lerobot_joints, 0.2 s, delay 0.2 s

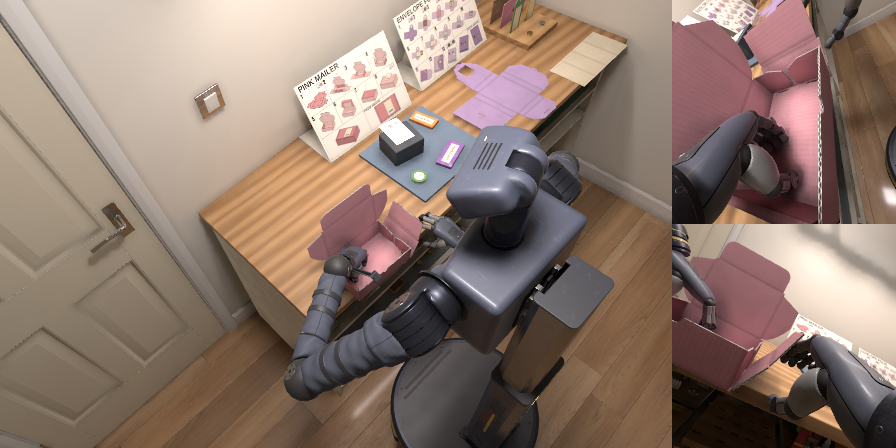R joints 21 53 -100 120 -73 -79 122, 353 -144 867, 70 22 -68, 70 -1 71, 53, tips 16 18 124, 21 84 126, 4 87 125, -13 91 121, -27 91 109. L joints 32 41 -64 111 48 -51 -4, 420 69 837, 1 -1 -100, -46 89 -1, 43, tips 14 -19 123, 21 -78 125, 4 -76 125, -13 -77 121, -27 -79 109. Torso joints 768. Base. Camera -182 535 2184, 48 -33 -82, -68 -73 -11
{"right_j1.pos": 21.4, "right_j2.pos": 52.5, "right_j3.pos": -100.3, "right_j4.pos": 120.0, "right_j5.pos": -73.1, "right_j6.pos": -79.1, "right_j7.pos": 122.1, "right_grip.pos": 55, "right_thumb_x.pos": 15.5, "right_thumb_y.pos": 17.7, "right_thumb_z.pos": 124.2, "right_index_x.pos": 20.8, "right_index_y.pos": 84.3, "right_index_z.pos": 125.6, "right_middle_x.pos": 4.0, "right_middle_y.pos": 86.8, "right_middle_z.pos": 125.1, "right_ring_x.pos": -12.8, "right_ring_y.pos": 90.8, "right_ring_z.pos": 121.2, "right_little_x.pos": -27.1, "right_little_y.pos": 90.9, "right_little_z.pos": 108.6, "left_j1.pos": 32.0, "left_j2.pos": 41.4, "left_j3.pos": -63.8, "left_j4.pos": 110.5, "left_j5.pos": 48.4, "left_j6.pos": -50.7, "left_j7.pos": -4.0, "left_grip.pos": 45, "left_thumb_x.pos": 13.6, "left_thumb_y.pos": -18.7, "left_thumb_z.pos": 123.4, "left_index_x.pos": 20.7, "left_index_y.pos": -77.6, "left_index_z.pos": 125.3, "left_middle_x.pos": 4.0, "left_middle_y.pos": -75.8, "left_middle_z.pos": 125.1, "left_ring_x.pos": -12.5, "left_ring_y.pos": -76.9, "left_ring_z.pos": 121.4, "left_little_x.pos": -27.1, "left_little_y.pos": -78.5, "left_little_z.pos": 109.4, "t1.pos": 767.9, "forward.pos": 0.0, "left.pos": 0.0, "turn_left.pos": 0.0}

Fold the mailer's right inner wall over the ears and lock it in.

{"right_j1.pos": 28.4, "right_j2.pos": 55.0, "right_j3.pos": -100.7, "right_j4.pos": 121.6, "right_j5.pos": -70.9, "right_j6.pos": -66.6, "right_j7.pos": 123.3, "right_grip.pos": 78, "right_thumb_x.pos": 14.9, "right_thumb_y.pos": 3.3, "right_thumb_z.pos": 124.0, "right_index_x.pos": 21.0, "right_index_y.pos": 96.8, "right_index_z.pos": 124.6, "right_middle_x.pos": 4.0, "right_middle_y.pos": 89.9, "right_middle_z.pos": 125.0, "right_ring_x.pos": -12.8, "right_ring_y.pos": 90.6, "right_ring_z.pos": 121.2, "right_little_x.pos": -27.5, "right_little_y.pos": 93.2, "right_little_z.pos": 108.2, "left_j1.pos": 31.3, "left_j2.pos": 41.3, "left_j3.pos": -64.3, "left_j4.pos": 109.1, "left_j5.pos": 48.5, "left_j6.pos": -49.6, "left_j7.pos": -5.0, "left_grip.pos": 41, "left_thumb_x.pos": 15.7, "left_thumb_y.pos": -20.7, "left_thumb_z.pos": 124.4, "left_index_x.pos": 20.7, "left_index_y.pos": -75.2, "left_index_z.pos": 125.5, "left_middle_x.pos": 3.9, "left_middle_y.pos": -76.0, "left_middle_z.pos": 125.2, "left_ring_x.pos": -12.5, "left_ring_y.pos": -77.0, "left_ring_z.pos": 121.3, "left_little_x.pos": -27.2, "left_little_y.pos": -78.7, "left_little_z.pos": 109.4, "t1.pos": 766.8, "forward.pos": 0.0, "left.pos": 0.0, "turn_left.pos": 0.0}
